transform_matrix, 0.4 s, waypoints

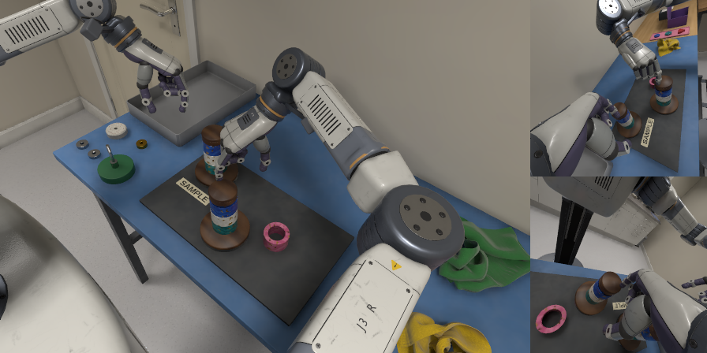R 468 88 173, -1 0 -100, -86 51 1, 52, tips 15 3 124, 14 96 125, 6 43 74, -10 40 66, -21 39 59. L 460 295 232, -17 -17 -97, -71 70 0, 30, tips 15 -16 124, 15 -78 125, 6 -44 74, -10 -40 66, -21 -39 59. Camera 119 -219 675, 54 39 -74, 63 -78 5
right matrix: -0.506 -0.863 -0.010 0.468 -0.863 0.506 -0.002 0.088 0.007 0.007 -1.000 0.173; gripper: 0.052; thumb: 0.015 0.003 0.124; index: 0.014 0.096 0.125; middle: 0.006 0.043 0.074; ring: -0.010 0.040 0.066; little: -0.021 0.039 0.059
left matrix: -0.684 -0.710 -0.168 0.460 -0.688 0.704 -0.175 0.295 0.243 -0.003 -0.970 0.232; gripper: 0.030; thumb: 0.015 -0.016 0.124; index: 0.015 -0.078 0.125; middle: 0.006 -0.044 0.074; ring: -0.010 -0.040 0.066; little: -0.021 -0.039 0.059

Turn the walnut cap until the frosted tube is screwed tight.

right matrix: -0.505 -0.863 -0.004 0.452 -0.863 0.505 -0.006 0.048 0.007 0.000 -1.000 0.171; gripper: 0.048; thumb: 0.015 0.002 0.124; index: 0.015 0.089 0.125; middle: 0.006 0.044 0.073; ring: -0.010 0.040 0.065; little: -0.021 0.040 0.058
left matrix: -0.684 -0.710 -0.169 0.460 -0.688 0.704 -0.174 0.294 0.243 -0.003 -0.970 0.232
